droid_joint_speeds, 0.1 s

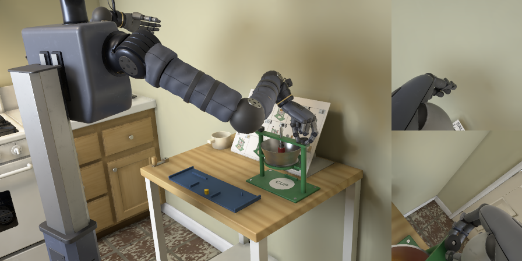R joints 26 54 -26 93 22 -104 99, 492 -514 210, 0 0 -100, 5 -100 0, 18, tips 14 30 124, 24 64 125, 6 61 125, -10 42 56, -22 41 52. L joints 56 37 -27 139 32 -91 133, 516 114 610, 59 -79 -19, -77 -62 16, 96, tips 15 12 123, 21 -106 124, 4 -106 125, -13 -107 122, -28 -104 102. Torso joints 917. Base. Camera -670 -989 693, 74 59 -33, 60 -79 -8

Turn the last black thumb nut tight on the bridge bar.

[-0.04, 0.04, 0.00, 0.04, 0.03, 0.08, -0.07, 0.97, 0.003, -0.027, 0.012, -0.001, 0.010, 0.006, -0.002, 0.019, 0.004, 0.000, 0.000, 0.000, 0.000, 0.000, 0.000, 0.00, 0.00, 0.00, 0.00, 0.00, 0.00, 0.00, 0.00, 0.000, 0.000, 0.000, 0.000, 0.000, 0.000, 0.000, 0.000, 0.000, 0.000, 0.000, 0.000, 0.000, 0.000, 0.000, 0.000, 0.000, 0.000, 0.00]
